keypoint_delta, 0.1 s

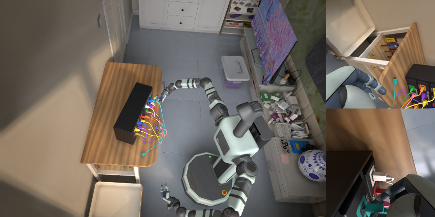R 0 1548 1108, -94 3 -33, 10 98 -19, 0, tips 7 30 103, 15 48 106, 5 37 53, -9 36 47. L 86 1471 359, -25 -18 95, 52 -85 -2, 15, tips 12 -20 105, 13 -59 106, 6 -37 62, -8 -34 55. Base. Camera 1658, 5 83 55, 100 -5 0

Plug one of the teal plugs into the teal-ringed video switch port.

R495497500499494502499503500t507517494i502479491m500500500r500500500 L499501500503495500498503501t500500500m500500501r500500500 B500500500
